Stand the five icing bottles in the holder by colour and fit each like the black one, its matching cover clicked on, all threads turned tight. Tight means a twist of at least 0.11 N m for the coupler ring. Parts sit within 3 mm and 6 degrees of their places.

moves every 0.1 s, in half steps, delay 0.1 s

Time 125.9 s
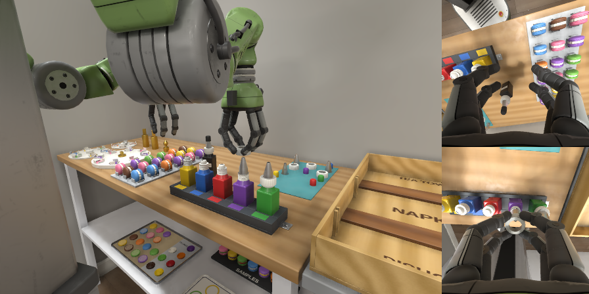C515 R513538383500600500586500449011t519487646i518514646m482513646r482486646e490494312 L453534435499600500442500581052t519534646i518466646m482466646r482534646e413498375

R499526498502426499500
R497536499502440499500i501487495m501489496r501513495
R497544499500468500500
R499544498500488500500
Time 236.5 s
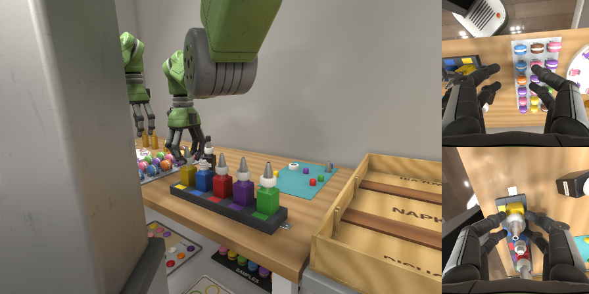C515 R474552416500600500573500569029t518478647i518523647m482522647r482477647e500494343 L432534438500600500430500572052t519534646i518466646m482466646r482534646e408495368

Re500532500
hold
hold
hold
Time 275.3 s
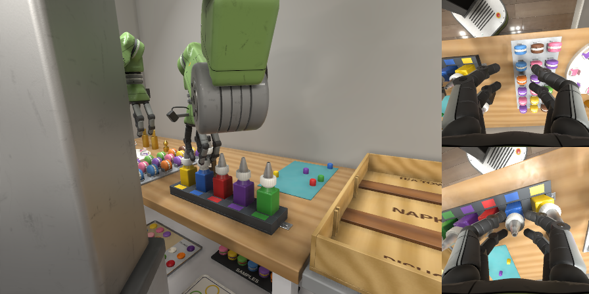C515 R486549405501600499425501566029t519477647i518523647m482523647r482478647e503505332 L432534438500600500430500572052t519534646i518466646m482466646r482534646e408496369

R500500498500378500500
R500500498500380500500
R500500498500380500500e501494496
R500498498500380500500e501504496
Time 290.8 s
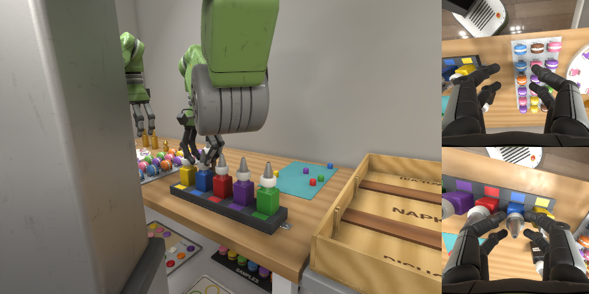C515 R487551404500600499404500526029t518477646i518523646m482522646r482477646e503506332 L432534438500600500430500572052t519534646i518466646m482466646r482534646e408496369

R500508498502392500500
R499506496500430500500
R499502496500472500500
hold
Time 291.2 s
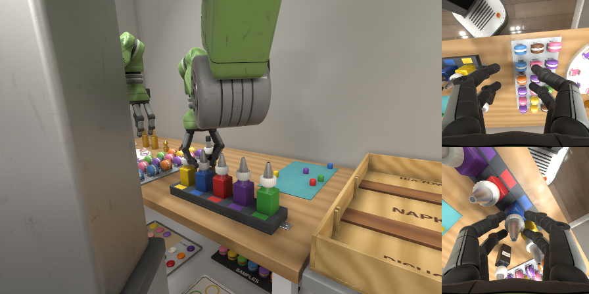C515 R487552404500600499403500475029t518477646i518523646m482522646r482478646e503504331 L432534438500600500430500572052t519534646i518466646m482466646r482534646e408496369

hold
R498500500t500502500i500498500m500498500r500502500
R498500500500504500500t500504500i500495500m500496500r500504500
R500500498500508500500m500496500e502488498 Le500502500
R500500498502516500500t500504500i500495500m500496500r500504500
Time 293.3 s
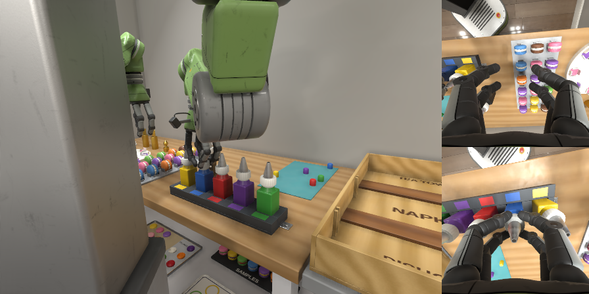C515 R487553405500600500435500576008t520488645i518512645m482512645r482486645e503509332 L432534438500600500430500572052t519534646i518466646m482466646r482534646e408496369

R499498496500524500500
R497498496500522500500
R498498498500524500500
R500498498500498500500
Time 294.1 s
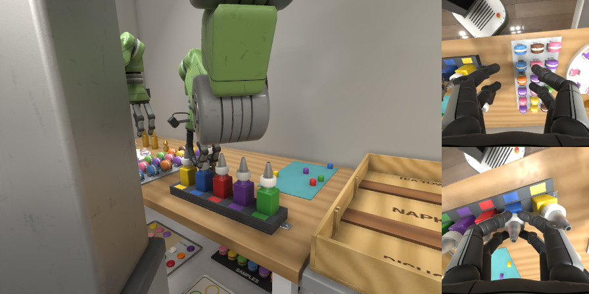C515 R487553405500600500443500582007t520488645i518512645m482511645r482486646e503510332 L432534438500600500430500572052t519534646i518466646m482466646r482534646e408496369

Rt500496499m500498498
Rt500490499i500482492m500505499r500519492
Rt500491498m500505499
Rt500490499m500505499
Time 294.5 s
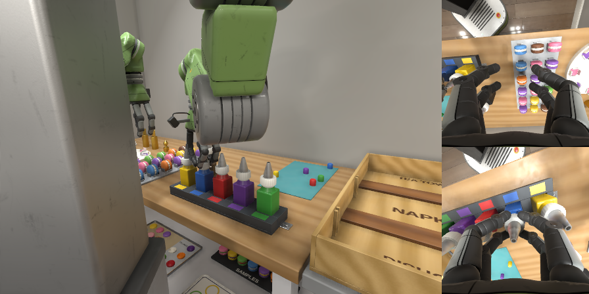C515 R487553405500600500443500582013t520482644i518512645m482514645r482486646e503510332 L432534438500600500430500572052t519534646i518466646m482466646r482534646e408496369

Rt500496500m500505498
Rt500500502m500506499
Rt500503502i500488496m500508501r500512496
hold
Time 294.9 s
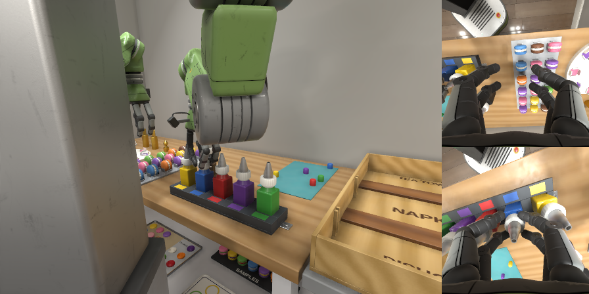C515 R487553405500600500444500583019t520477645i518512646m482520643r482486646e503510332 L432534438500600500430500572052t519534646i518466646m482466646r482534646e408496369

hold
Rt500501500m500500501
hold
Ri500492497r500508497
Ri500507500r500493500
Ri500505499r500495499
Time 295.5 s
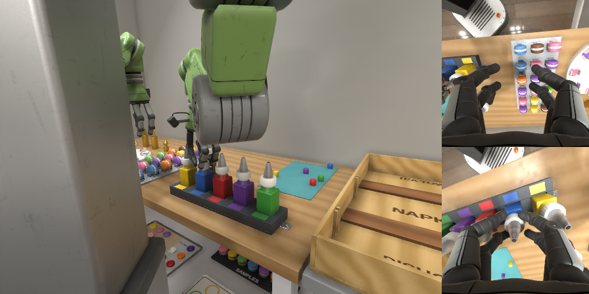C515 R487553405500600500444500583017t520479645i518513646m482524645r482485646e503510332 L432534438500600500430500572052t519534646i518466646m482466646r482534646e408496369

Ri500505499r500495499
Ri500505499r500495499
Ri500508500r500493500
R500500498i500507501r500495501
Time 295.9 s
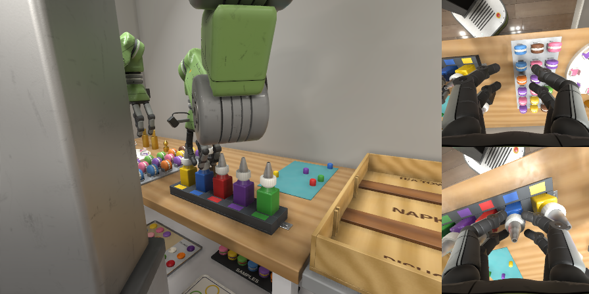C515 R487553405500600500444500583024t520479645i518520645m482524645r482478645e503510332 L432534438500600500430500572052t519534646i518466646m482466646r482534646e408496369

Rt499499501m500501501
Rt499498501r500500501
hold
Rm500500501
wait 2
R500484498t499496500i500502500m500502500r500498500
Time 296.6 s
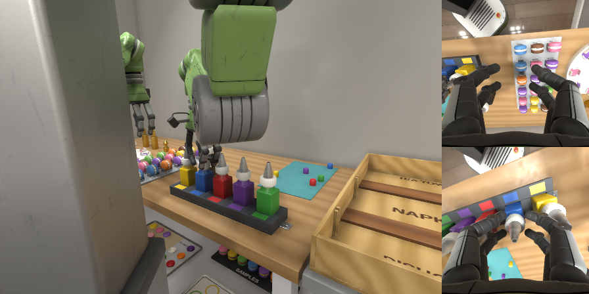C515 R487553405500600500444500583030t519478646i518524646m482525647r482476647e503510332 L432534438500600500430500572052t519534646i518466646m482466646r482534646e408496369

R500470498
R500458498
R505452503
R517432520502498498500
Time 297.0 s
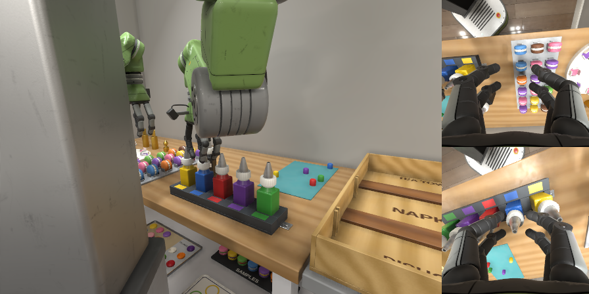C515 R487545405500600500444500583036t518474646i518526646m482527647r482474647e503506333 L432534438500600500430500572052t519534646i518466646m482466646r482534646e408496369

R534420539502496498500
R558434564501494496500
R581462583503492493500
R595488591505490493500
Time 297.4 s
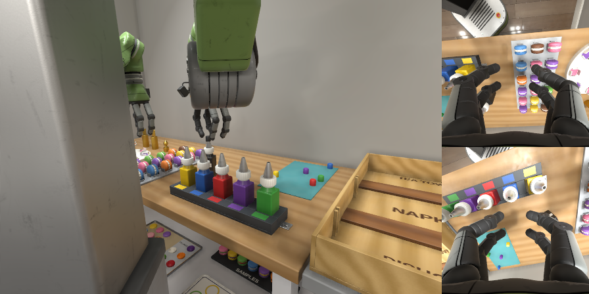C515 R498533417503600501441500581036t518474646i518526646m482527647r482474647e500497345 L432534437500600500430500572052t519534646i518466646m482466646r482534646e408496369

R602506590507490493500
R607514583507490493500e517508572
R611516576507490493500e522506567
R614516570509490493500
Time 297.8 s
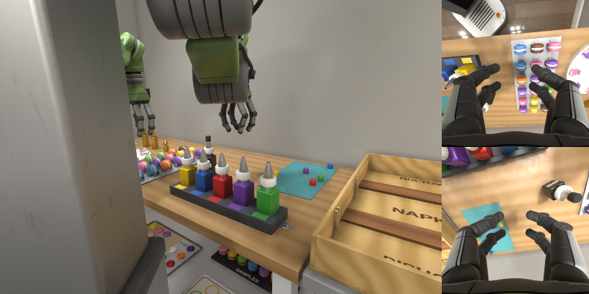C515 R520535435506600505435500576036t518474646i518526646m482527647r482474647e503497360 L432534438500600500430500572052t519534646i518466646m482466646r482534646e408496369

R619518565509490493500
R622518557509490493500
R625518550507490491500
R628520542509490491500
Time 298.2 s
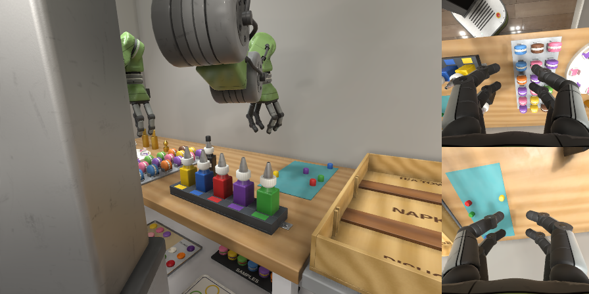C515 R545539447510599509430500572036t518474646i518526646m482527647r482474647e512498373 L432534438500600500430500572052t519534646i518466646m482466646r482534646e408497369

R629520535509490493500
R631524527509490493500
R633524521509490493500
R633528512509490493500
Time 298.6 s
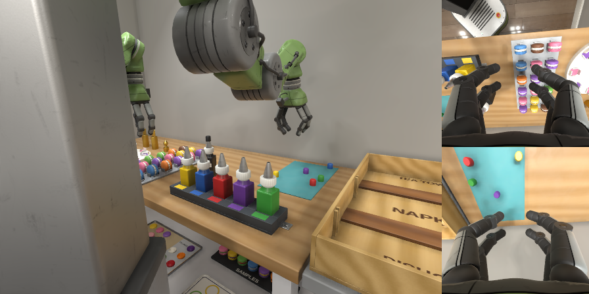C515 R572544454512598514425500566036t518474646i518526646m482527647r482474647e524498380 L433534438500600500430500572052t519534646i518466646m482466646r482534646e408497369

R630532507507490493500e564482523
R621540500507492493500
R607546498507492495500
R572558495
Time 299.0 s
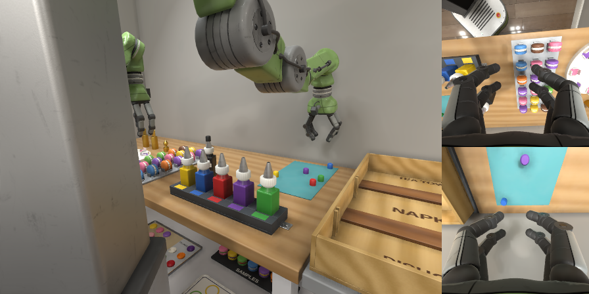C515 R597552455514597519421500561036t518474646i518526646m482527647r482474647e537494385 L433534438500600500430500572052t519534646i518466646m482466646r482534646e408497369

R538566496
R510564499504500497500
R500550500
R494530501
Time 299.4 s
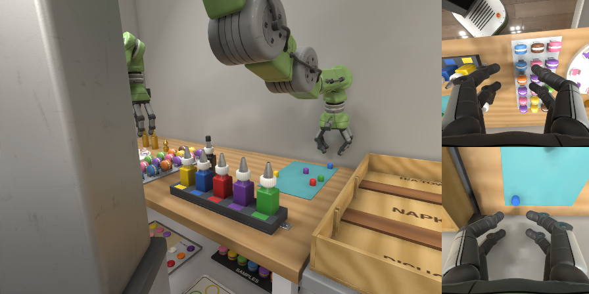C515 R603564454515597520420499560036t518474646i518526646m482527647r482474647e540496385 L433534438500600500430500572052t519534646i518466646m482466646r482534646e408496368

R496512499
R498502498
hold
hold
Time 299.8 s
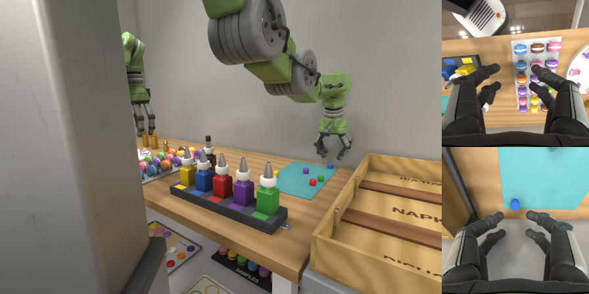C515 R602566454515597521420499560036t518474646i518526646m482527647r482474647e540496385 L433534438500600500430500572052t519534646i518466646m482466646r482534646e408496369

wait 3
R496496499
hold
R496496499
hold
hold
R498506498500500498500t500502500i500498500m500497500r500503500
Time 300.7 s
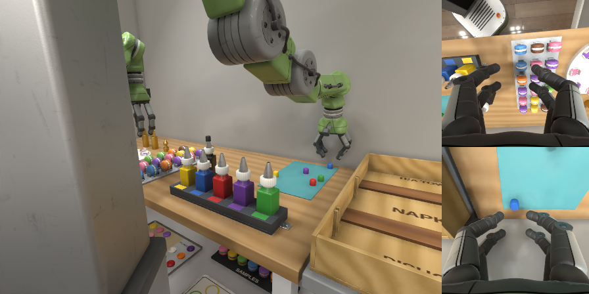C515 R602566455515597521420499560036t518474646i518526646m482527647r482474647e540497385 L433534438500600500430500572052t519534646i518466646m482466646r482534646e408496369

R500514500t500504500i500496500m500495500r500505500
R500524498
R500526500t500504500i500496500m500495500r500505500
R498526498t500504500i500496500m500495500r500505500
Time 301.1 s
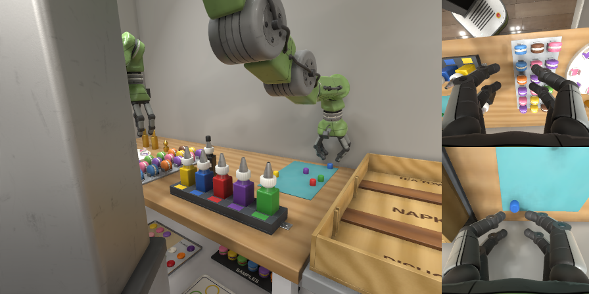C515 R602570455516597520420500560029t518477646i518523646m482522647r482478647e540497386 L433534438500600500430500572052t519534646i518466646m482466646r482534646e408496369

R498520498t500504500i500496500m500495500r500505500
R498512498t500504500i500496500m500495500r500505500
R498506498t500504500i500496500m500495500r500505500
R498500498t500504500i500496500m500495500r500505500
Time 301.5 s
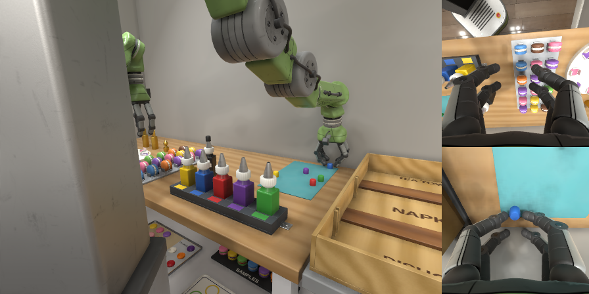C515 R602574455516597521420500560020t518482646i518519646m482517647r482483647e541497386 L433534438500600500430500572052t519534646i518466646m482466646r482534646e408496369

Rt500504500i500496500m500495500r500505500
Rt500502500i500496500m500495500r500505500
Rt500499500i500501500m500495500r500505500
Ri500501500m500495500r500505500
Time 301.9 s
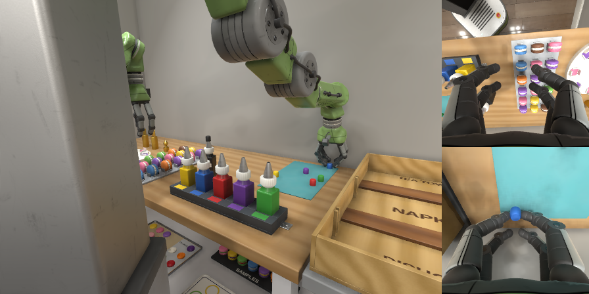C515 R602574455516597521420500560016t518485647i518516647m482511647r482489647e541497386 L433534438500600500430500572052t519534646i518466646m482466646r482534646e408496369

Rm500495500r500505500
Rm500495500r500505500
Rt500504499i500494498m500496498r500504498
Rt500502500i500497500m500497500r500503500
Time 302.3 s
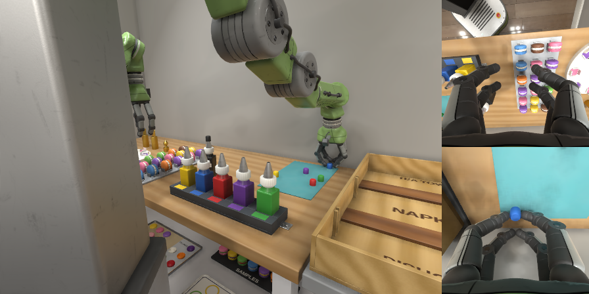C515 R602574455516597521420500560018t518483646i518517647m482507647r482493647e541497386 L433534438500600500430500572052t519534646i518466646m482466646r482534646e408496369

Ri500498500
Rt500503499i500496499m500494498r500506498
Rt500505498i500491497m500490495r500510495
hold
Rt500506498i500491497m500490496r500511496
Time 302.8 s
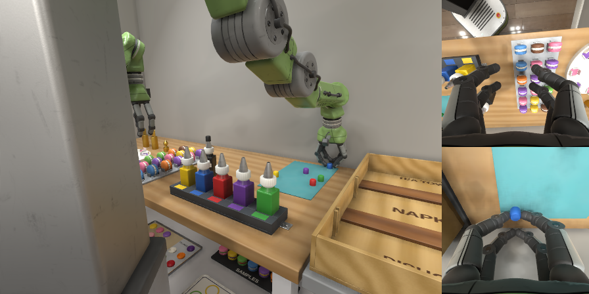C515 R602574455516597521420500560014t518485646i518515647m482506647r482494647e541497386 L433534438500600500430500572052t519534646i518466646m482466646r482534646e408496369

R498494498m500490496r500510496
R498480498
R497458496
R498424498
R491398497
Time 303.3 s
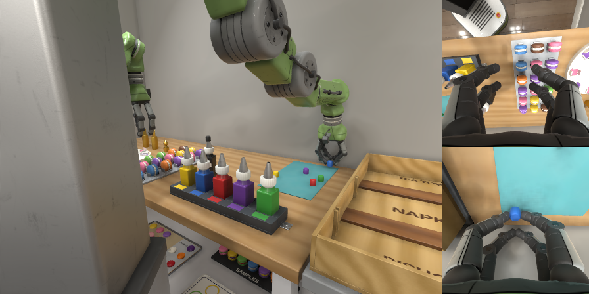C515 R602569455516597521420500560014t518485646i518515647m482506647r482495647e540497385 L433534438500600500430500572052t519534646i518466646m482466646r482534646e408496369

R468390501500504500500
R437400501498508500500
R408418504498510500500
R389432502498512500500
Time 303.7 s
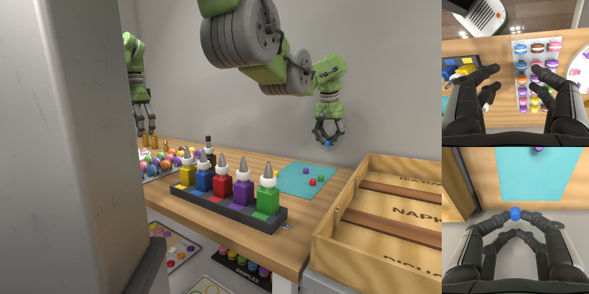C515 R594548455517596520423501563014t518485646i518515647m482506647r482495647e532496383 L433534437500600500430500572052t519534646i518466646m482466646r482534646e408496369

R376448496498514502500e434506480
R373458491500514502500
R370468483500514502500
R369474475498516502500
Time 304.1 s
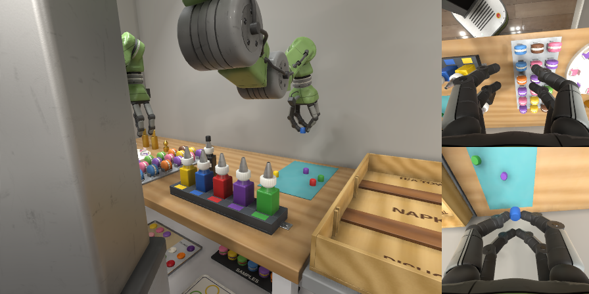C515 R570538454519596519429500570014t518485646i518515647m482506647r482495647e519499377 L433534438500600500430500572052t519534646i518466646m482466646r482534646e408496369

R370476469498516500500
R373480462498516500500
R376486456498516502500
R377488448498516502500
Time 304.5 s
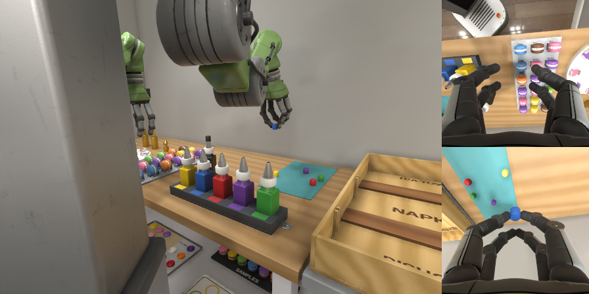C515 R544533447521596517437501578014t518485646i518515647m482506647r482495647e507501367 L433534438500600500430500572052t519534646i518466646m482466646r482534646e408496369

R380488439498516502500
R385490432498516502500
R388492426498516502500
R393494419498516502500
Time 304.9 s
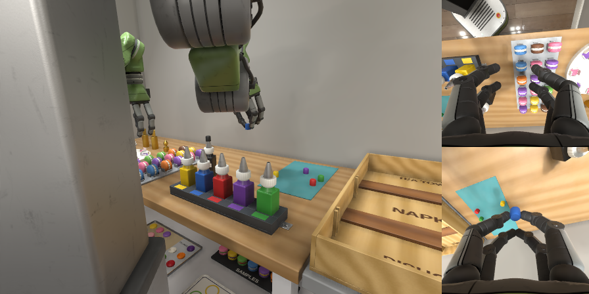C515 R520531435523596514446500584014t518485646i518515647m482506647r482495647e501502354 L432534438500600500430500572052t519534646i518466646m482466646r482534646e408496369

R398498414498516502500
R404504409498516500500
R412510410498514500500
R425516416498514502500
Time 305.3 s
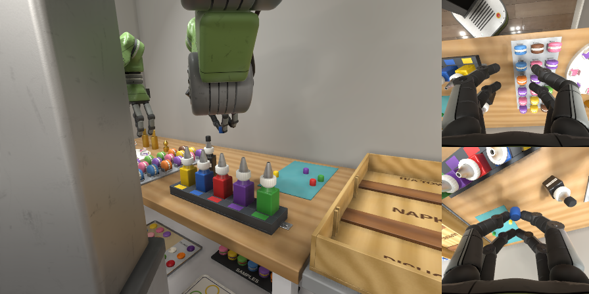C515 R500531418524596512456500590014t518485646i518515647m482506647r482495647e501501340 L432534438500600500430500572052t519534646i518466646m482466646r482534646e408496369

R446522437498510502500
R468524460
R485520480498502500500
R495510493
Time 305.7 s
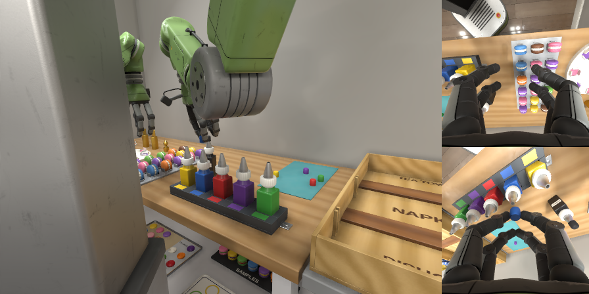C515 R490535407524596510461500592014t518485646i518515647m482506647r482495647e504502335 L432534437500600500430500572052t519534646i518466646m482466646r482534646e408496369

hold
hold
R499500496
hold
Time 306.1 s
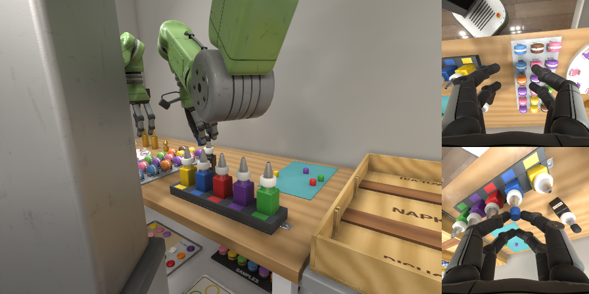C515 R490536406524597510462500592014t518485646i518515647m482506647r482495647e504502335 L432534438500600500430500572052t519534646i518466646m482466646r482534646e408496369

hold
R502508498500500498500
R504518497501500496500
R504524497
R502522498
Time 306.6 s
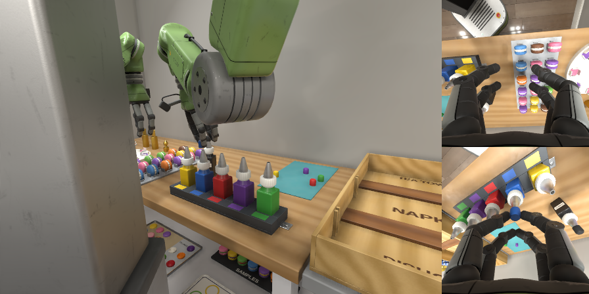C515 R491538406526596510461501592014t518485646i518515647m482506647r482495647e505505334 L432534438500600500430500572052t519534646i518466646m482466646r482534646e408496369

R500514498
hold
hold
hold
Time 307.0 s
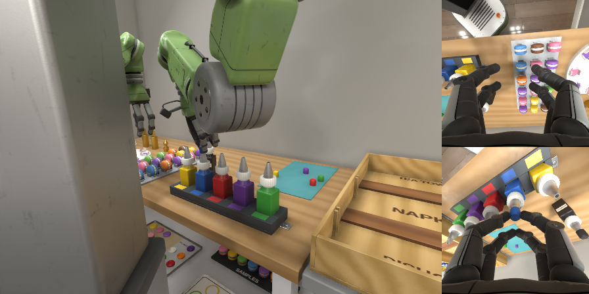C515 R491541406526596510462501592014t518485646i518515647m482506647r482495647e505506334 L432534438500600500430500572052t519534646i518466646m482466646r482534646e408496369

hold
hold
R502500498
hold
R502500498
